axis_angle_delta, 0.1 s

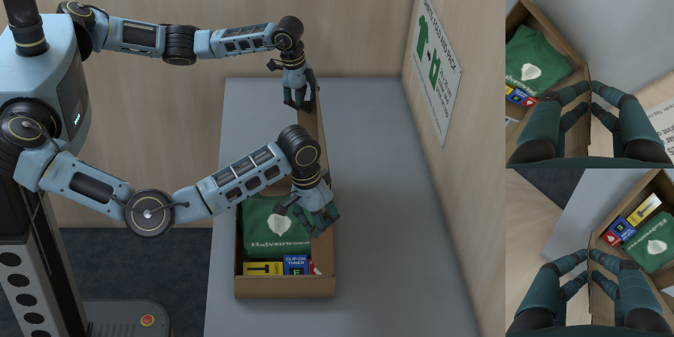R 649 -225 273, 23 -1 -97, -61 78 -15, 0, tips 19 -8 130, 19 6 131, -19 9 131, -19 -6 130. L 649 215 274, 23 1 -97, 60 78 15, 0, tips 18 7 131, 19 -7 131, -19 -9 131, -19 6 130. Base. Camera 515 -1126 1222, 0 75 -66, 100 -1 -1

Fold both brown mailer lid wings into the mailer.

right position: -0.9 0.6 -0.2; rotation: 0.49 0.06 -0.87 9.2; gripper: 0.1; thumb: 0.0 1.1 -0.4; index: 0.0 -1.4 -0.8; middle: 0.0 -1.6 -0.8; ring: 0.0 1.3 -0.7
left position: -0.8 -0.7 -0.2; rotation: -0.49 0.06 0.87 9.2; thumb: 0.0 -1.1 -0.6; index: 0.0 1.4 -0.8; middle: 0.0 1.6 -0.8; ring: 0.0 -1.2 -0.6
base: 0.0 0.0 0.0
